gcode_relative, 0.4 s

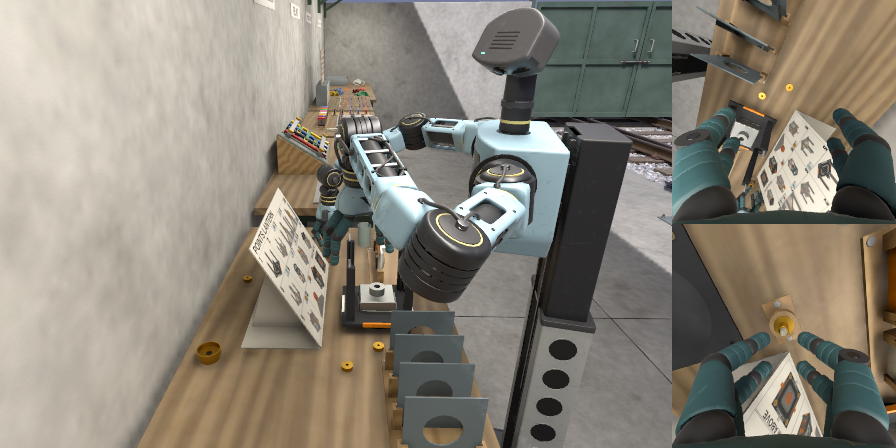R 540 -227 65, 1 0 -100, -100 7 -1, 28, tips 19 -22 131, 19 22 131, -19 22 131, -19 -22 131. L 327 260 296, 0 -1 -100, 76 65 -1, 102, tips 19 59 131, 19 -59 131, -19 -59 131, -19 59 132. Base. Camera 145 1013 676, 27 -88 -39, -96 -29 0

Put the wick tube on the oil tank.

T1 G91 G1 X0.0 Y0.0 Z0.0 A0.0 B0.0 C0.0 S27.8
T2 G91 G1 X-1.0 Y13.1 Z-0.5 A-0.2 B0.2 C-8.6 S101.7
